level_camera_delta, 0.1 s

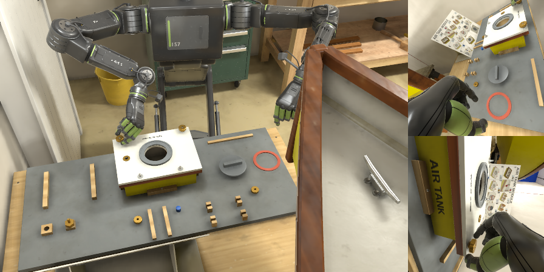R -277 964 973, -68 62 -39, 49 0 -87, 20, tips 15 22 124, 15 71 126, 7 43 74, -10 40 66, -21 39 60. L 275 904 1008, 0 100 -1, 66 1 75, 22, tips 15 -21 124, 15 -73 125, 7 -43 74, -10 -40 66, -21 -39 60. Base. Camera 1095, 1 70 71, 100 -1 0

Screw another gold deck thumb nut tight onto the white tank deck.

R499499499499500501495t500504501i500495500m500500499r500500500l500500500 L500500500500500500499t500501500i500500500m500500500r500500499l500500500 B500500500
